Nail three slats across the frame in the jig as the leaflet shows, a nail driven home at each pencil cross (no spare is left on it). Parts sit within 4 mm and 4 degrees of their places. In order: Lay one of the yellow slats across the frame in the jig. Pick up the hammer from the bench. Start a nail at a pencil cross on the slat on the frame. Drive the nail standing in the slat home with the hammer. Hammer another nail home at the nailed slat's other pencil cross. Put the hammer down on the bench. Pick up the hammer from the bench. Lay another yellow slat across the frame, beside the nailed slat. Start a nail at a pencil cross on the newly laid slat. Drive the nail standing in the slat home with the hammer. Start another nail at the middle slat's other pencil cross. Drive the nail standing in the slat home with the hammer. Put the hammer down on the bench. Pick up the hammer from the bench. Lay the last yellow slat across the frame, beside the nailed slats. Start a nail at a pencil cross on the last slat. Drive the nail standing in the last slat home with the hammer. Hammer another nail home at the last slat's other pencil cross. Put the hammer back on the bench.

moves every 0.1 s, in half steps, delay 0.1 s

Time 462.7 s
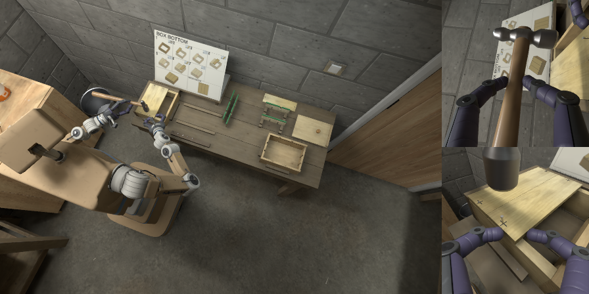C572 R395829408462542582591500542028t500477630i500522631e454802303 L369795415583487553520598494015t500516645i500484646e265816346

L504618466506500528500
L508698446509500549500
L499536487502500509500
L489338539493500459500
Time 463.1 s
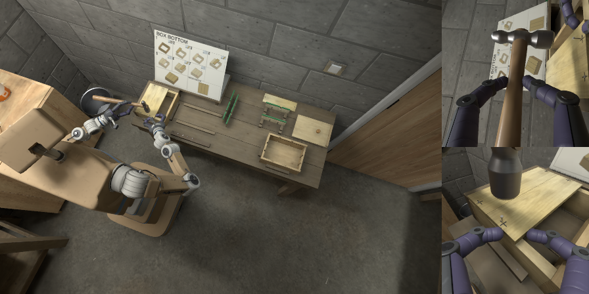C572 R395829408462542582591500542028t500477630i500522631e454802302 L370810411585496553507600496016t500516645i500484646e264816342

L489332540493500459500
L493434511
L496488499499500496500
hold
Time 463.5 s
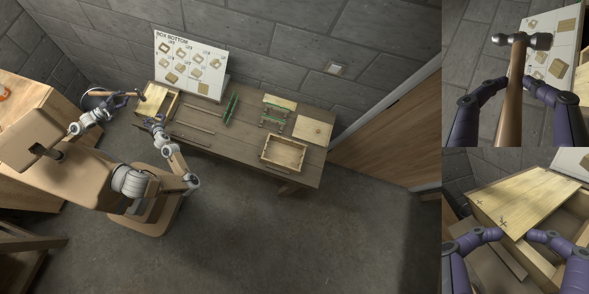C572 R395829408462542582591500542028t500477630i500522631e454802302 L369786417582481554526596493015t500516645i500484646e267816348

hold
R502490490i500499500
R507482477i500499500
R518466459507494504500i500501500
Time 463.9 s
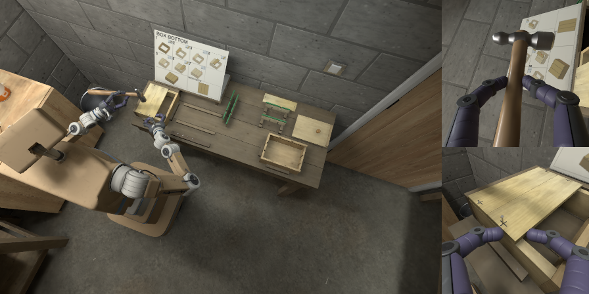C572 R395828406462542582591500542028t500477630i500521631e455801301 L369786417582481554527596492015t500516645i500484646e267816348

R523450444517488508500i500501500
R525442436522484511500
R523442437524484512500
R513462462515488507500
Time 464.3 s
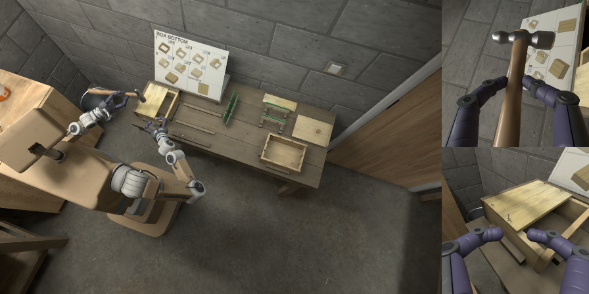C572 R399819396454532583587500549028t500477630i500522631e463795290 L369786417582481554527596492015t500516645i500484646e267816348

R503482486
hold
R498498500502500500500
hold
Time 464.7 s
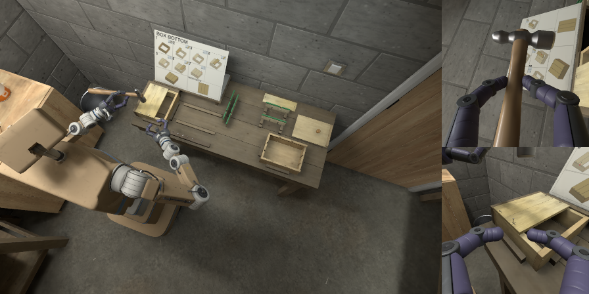C572 R401814391449525582585500553028t500477630i500522631e466791286 L369786417582481554527596492015t500516645i500484646e267816348

hold
L493500486508500494500t500473486i500538476
L489506477515498489500
L489504483512498492500
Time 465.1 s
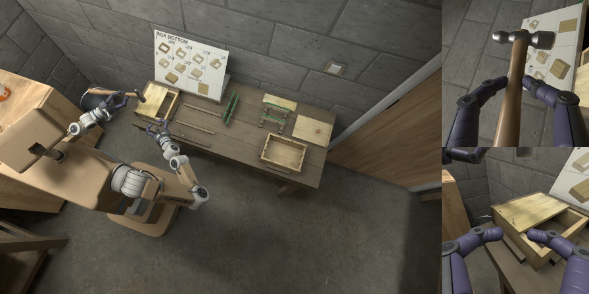C572 R401814391449524582585500553028t500477630i500522631e466791285 L369786416582479553528596494015t500516645i500484646e267816347

L497518487504500501500
L509624469501500531500
L517698451501500549500
L501534488500500508500
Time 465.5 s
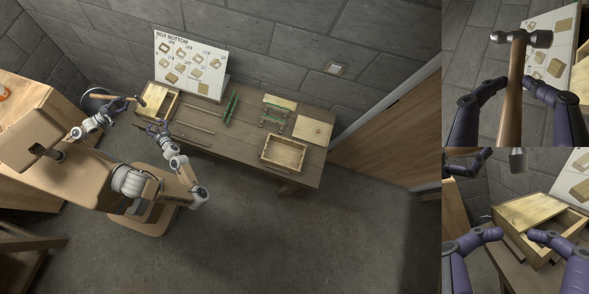C572 R401814391449524582585500553028t500477630i500522631e466791285 L369799411583482553521598500015t500516645i500485646e264816342

L486336536499500461500
L485332540499500461500i500535478
L491448510499502485500
L507614469500500527500
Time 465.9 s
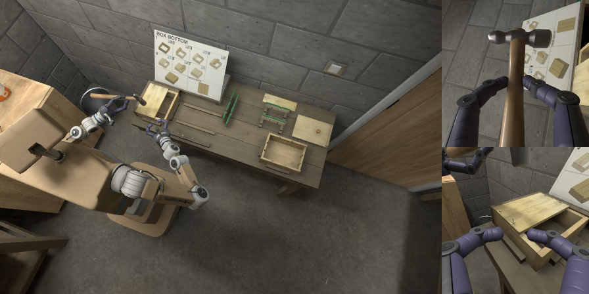C572 R401814392449524582585500553028t500477630i500522631e466791285 L368788414581475553530595499015t500517645i500485645e265816344

R497496497 L514696448503500550500
L501542486502500511500
L485338538499500459500e512502538
L484328542499500459500e515502540
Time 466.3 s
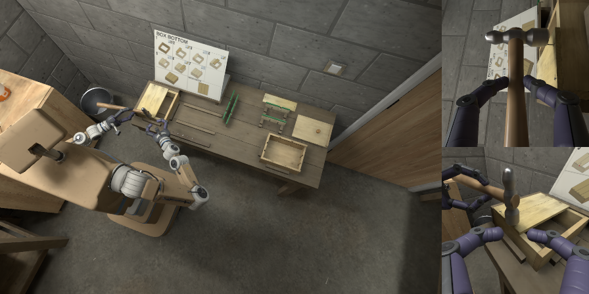C572 R401814391449524582585499553028t500477630i500522631e466792285 L369809408584489553513599500015t500517646i500485645e264816339

L492450508499500487500
L507616469500500527500
L516696448503500548500
L501544486502500511500
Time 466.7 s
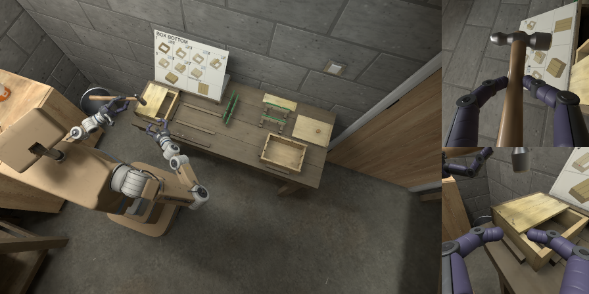C572 R401814391449524582585500553028t500477630i500522631e466791285 L369798412583482553522598499015t500517646i500485645e264816342

L485332538499500459500
L485332540499502459500
L492456508499502487500
L507616469500500529500
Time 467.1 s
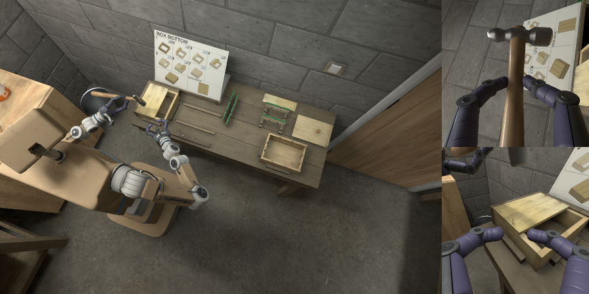C572 R401814392449524582585500553028t500477630i500522631e466792285 L368789414581475552530595500015t500517646i500485645e266816344

L516696448503498550500
L501538486502500509500
L485334538497500458500
L485336540499500461500
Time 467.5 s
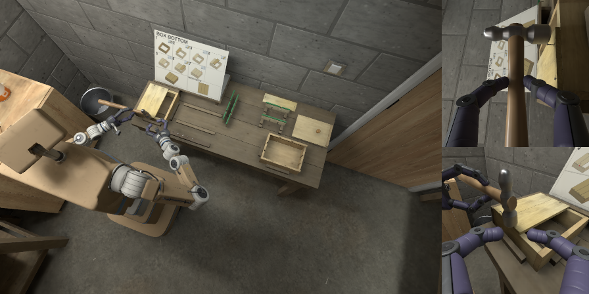C572 R401814391449524582585499553028t500477630i500522631e466792285 L369809409584488553514599500015t500518646i500485645e264816340

L492450508501500488500
L507616469502500527500
L514696448501500548500
L501534488500500508500
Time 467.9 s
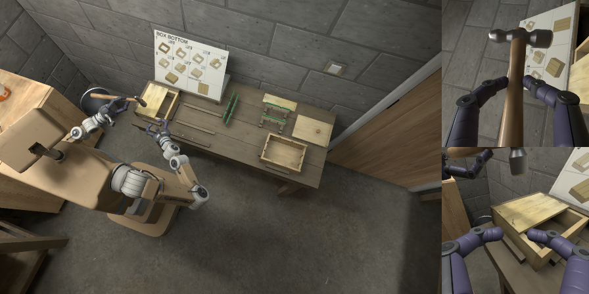C572 R401814391449524582585500553028t500477630i500522631e466791285 L369800411583482553521598500015t500517646i500485645e264816341

L485338538499500461500
L484328542499500459500t500471485i500534480
L491426514e503500521
Le496500507
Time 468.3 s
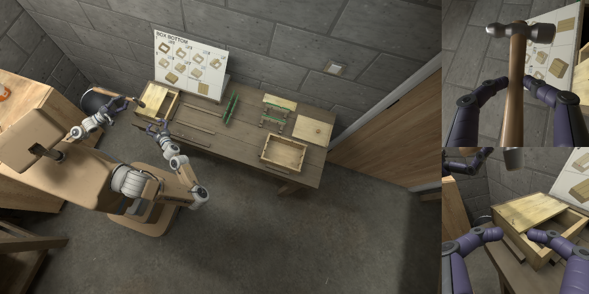C572 R401814392449524582585500553028t500477630i500522631e466791285 L368789414581475553529596500015t500517646i500485645e266816343

hold
Li500536478
hold
hold
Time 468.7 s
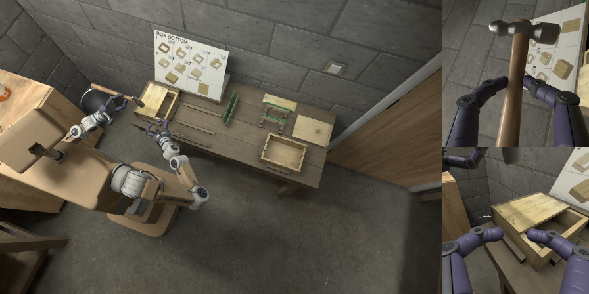C572 R401814391449524582585500553028t500477630i500522631e466792285 L368788414581474553530595500015t500517645i500485646e265816344

hold
L503494513488502499500
L509492525480504499500
L508494518486502499500
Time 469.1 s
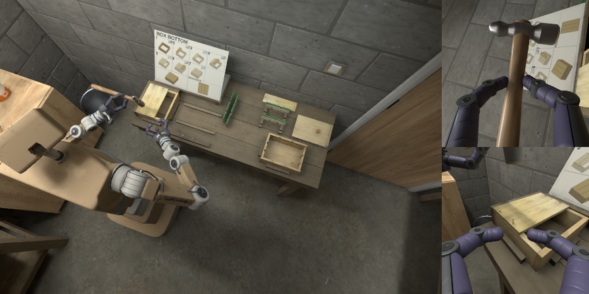C572 R401814391449524582585499553028t500477630i500522631e466792285 L368788415581476553530595496015t500517645i500485646e266816345

L502518500495500505500
L505624468505500530500
L506700448509500549500
L497536487502500509500
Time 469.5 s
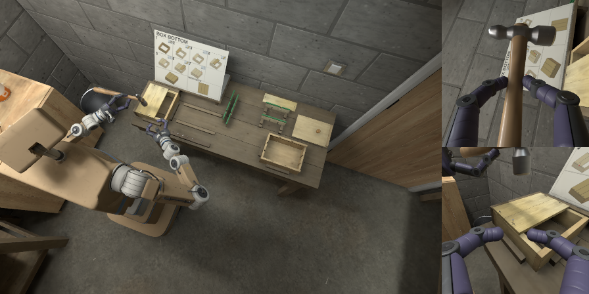C572 R401814391449524582585500553028t500477630i500522631e466791285 L370800415584487554520598491015t500517645i500485645e266816345

L492334537490502461500
L493330541492502461500
L496452509499500487500
L503616468506498526500
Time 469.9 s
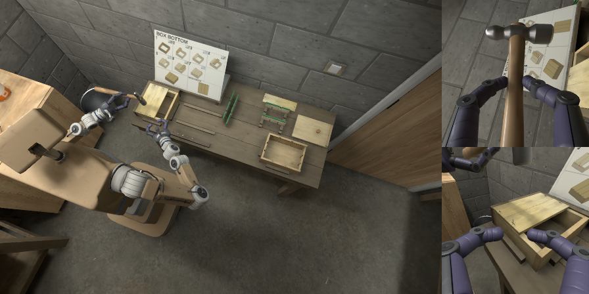C572 R401814392449524582585500553028t500477630i500522631e466792285 L369789418583482553528595489015t500517645i500485645e267816348

L506698446510500547500
L497540485502500509500
L491334539493500459500
L493332541492500461500
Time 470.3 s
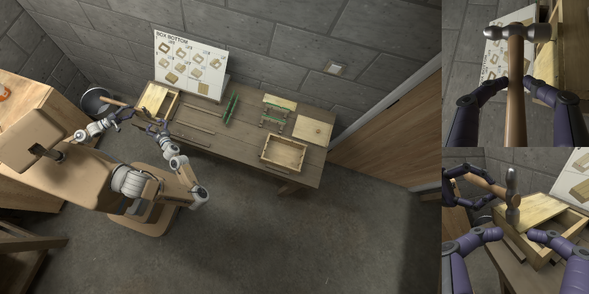C572 R401814391449524582585499553028t500477630i500522631e466792285 L370809412584493553513599493015t500517645i500485645e265816342

L496446509497500487500
L501616467506500528500
L504698446512500548500
L499538487502500509500
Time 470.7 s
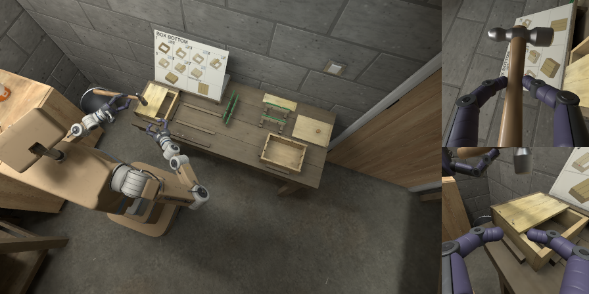C572 R401814391449524582585500553028t500477630i500522631e466792285 L370800415584488554520598491015t500516645i500485645e266816344

L493332541491500459500e518500545
L493328541491502459500e519500550
L494452507498502489500
L501614467506500528500
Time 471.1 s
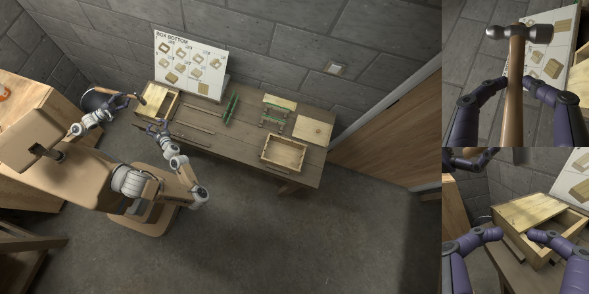C572 R401815392449524582585500553028t500477630i500522631e466792285 L370789418582481553529595489015t500516645i500484646e267816348

L506696446512500548500
L499536487503500507500
L491336539491500459500
L490328543491500459500
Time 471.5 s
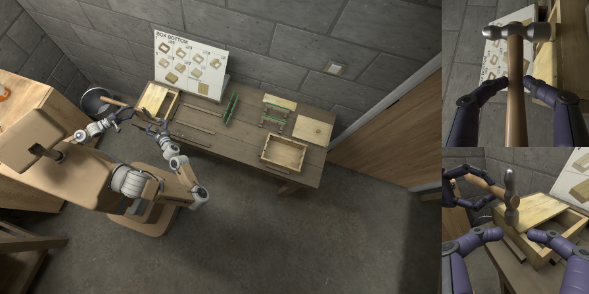C572 R401814391449524582585499553028t500477630i500522631e466792285 L370810412585493553512599493015t500517645i500485645e265816343

L496456509498500489500
L503616468506500528500
L506698446512500548500
L497538485502500509500
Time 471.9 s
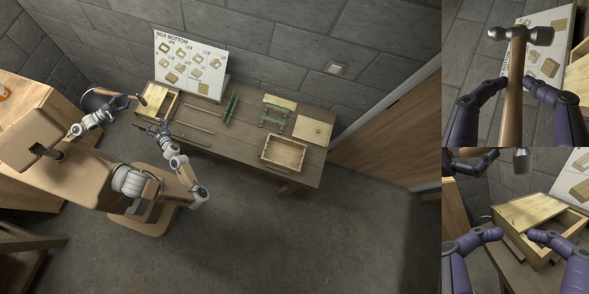C572 R401814391449524582585500553028t500477630i500522631e466792285 L370800415584488553520598491015t500516645i500485645e266816345

L491336539490500461500
L493332541492500461500
L495430513498500483500
hold
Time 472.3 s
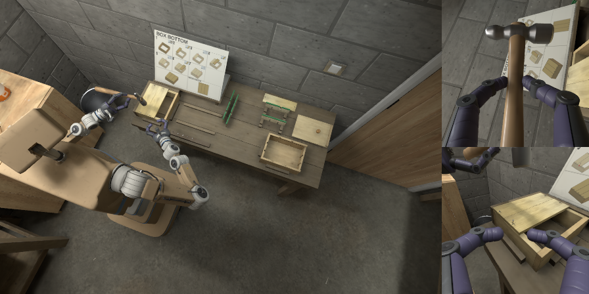C572 R401814392449524582585500553028t500477630i500522631e466792285 L370790418583482554527596489015t500516645i500485645e268816347

L497494497501500496500
hold
L498496500
hold
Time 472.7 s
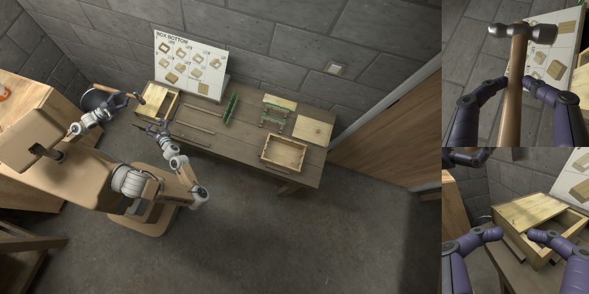C572 R401814391449524582585500553028t500477630i500522631e466792285 L369788417582480554530595489015t500516645i500484646e268816347

L500494502500500500500
L503494507498500502500
hold
L499518496501500504500
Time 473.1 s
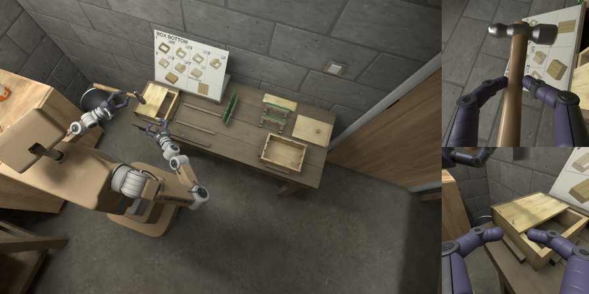C572 R401814391449524582585500553028t500477630i500522631e466792285 L370788418582482554529595489015t500516645i500484646e268816348

L503626468509500531500
L504698448514500548500
L497542485502500509500
L493334539489500460500
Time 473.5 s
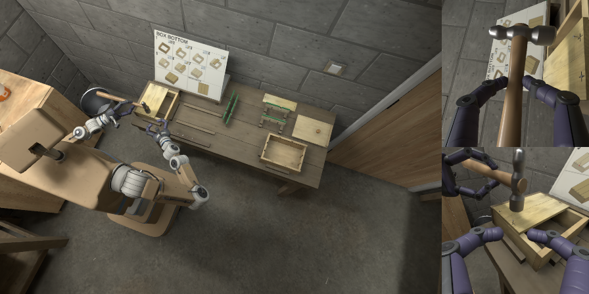C572 R401814391449524582585500553028t500477630i500522631e466792285 L371812413585495553509599494015t500515645i500483646e265816343

L495330542489500460500
L496452509496500489500
L501616467508500527500e474498478
L502698445514500546500e470498462
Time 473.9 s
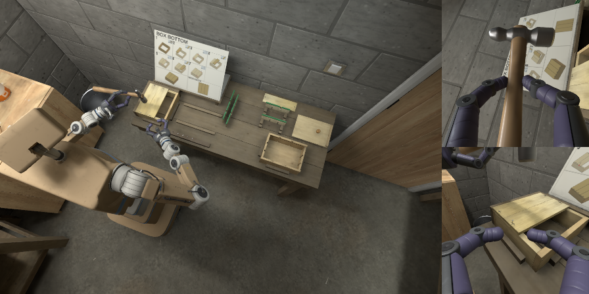C572 R401814392449524582585500553028t500477630i500522631e466792285 L370790419583484554526596489015t500516645i500484646e269816347

L497542485504500509500e492500492
L493332539490500461500e524500540
L495332542490502461500e525500543
L496450509496502489500
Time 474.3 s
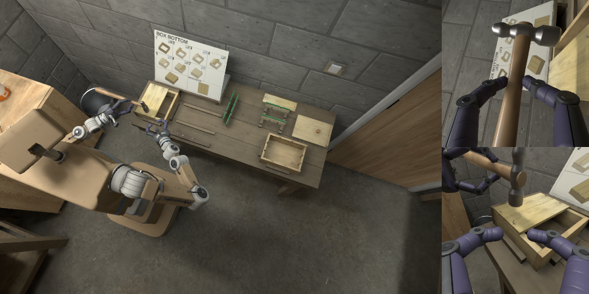C572 R401814391449524582585499553028t500477630i500522631e466792285 L370797417583486554522597491015t500516645i500484646e267816347

L501616467506500528500
L502698445514498546500
L497544485504500509500
L495332542489500460500
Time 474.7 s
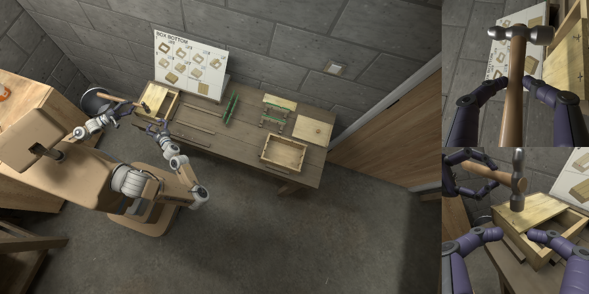C572 R401814391449524582585500553028t500477630i500522631e466792285 L371813413584495553509599494015t500515645i500483646e265816343

L495332542490500461500
L496450507497500487500
L499614467508500527500
L502696447514500548500
